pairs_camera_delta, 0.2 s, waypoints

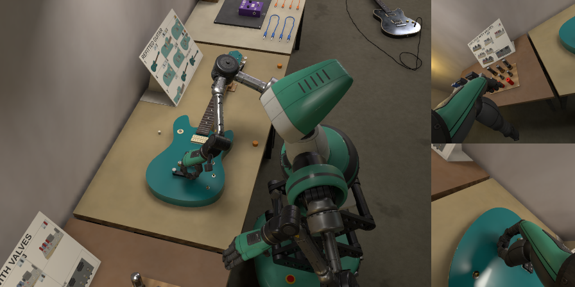R -88 127 1683, 2 69 73, -98 -13 15, 1, tips 16 42 121, 23 52 123, 10 64 128, -10 41 57, -22 42 51. L 91 324 1253, 3 67 74, 100 -7 3, 96, tips 15 12 123, 21 -106 124, 4 -106 125, -13 -107 122, -28 -104 102. Base. Camera 1400, -3 -68 -74

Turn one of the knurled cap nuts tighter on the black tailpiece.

R: position x=+2 y=-7 z=+5 rotation rx=+1.9 ry=+20.6 rz=+21.8 grip=-1 thumb thumb_x=+0 thumb_y=+4 thumb_z=-1 index index_x=+0 index_y=-1 index_z=+0 middle middle_x=-4 middle_y=-13 middle_z=-6 ring ring_x=-1 ring_y=+1 ring_z=-1 little little_x=+0 little_y=+0 little_z=+0 | L: position x=+1 y=-3 z=+1 rotation rx=-0.1 ry=-0.1 rz=+0.1 | base forward=+0 left=+0 turn_left=-0.1
